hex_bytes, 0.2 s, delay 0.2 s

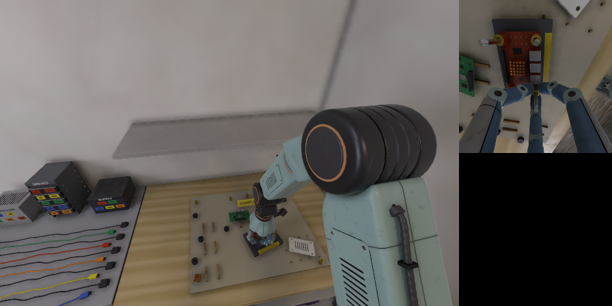R 113 658 380, -1 100 0, -10 0 -99, 8, tips 0 -11 145, 11 7 146, -10 7 146. Base. Camera 734, 0 56 83, 100 0 0

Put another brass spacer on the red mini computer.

7FE8007F3800800800E918007CA80282B81C8057D481D806800800800
